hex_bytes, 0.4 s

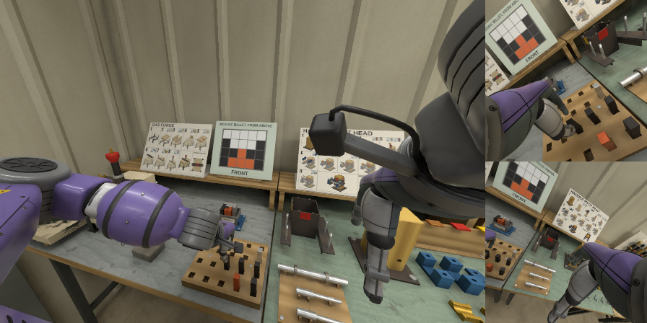R 163 178 162, 0 100 0, 49 0 87, 96, tips 15 -12 123, 21 106 124, 4 106 125, -13 107 122. L -47 429 368, 1 100 4, -23 4 -97, 12, tips 15 -27 125, 15 -66 125, 6 -43 74, -10 -41 66. Base. Camera 1281, 0 34 94, 100 0 0

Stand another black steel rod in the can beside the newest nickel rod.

8008008008008008000008008008008008008008008008008008008007FC800887800800800FCC7FF78E800811859802800800800800800800800800800
